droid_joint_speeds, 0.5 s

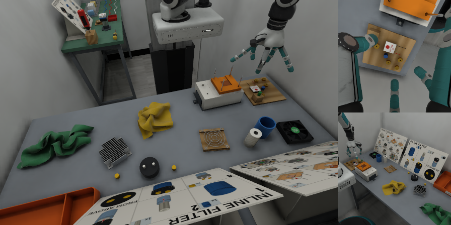R joints -43 19 121 0 39 -102, 384 302 170, 0 0 -100, -82 58 0, 90, tips 0 -58 147, 111 -36 131, 29 40 147, -30 42 147, -113 -37 129. Torso joints 774. Base. Camera 908 -185 578, -64 8 -76, 20 98 -6

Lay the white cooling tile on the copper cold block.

[-0.05, 0.14, -0.09, -0.01, -0.05, 0.64, 0.63, 0.000, 0.031, -0.001, 0.000, 0.000, 0.000, -0.011, -0.017, -0.001, 0.012, -0.018, 0.000, 0.000, 0.000, 0.000, 0.000, 0.000, 0.000, 0.000]
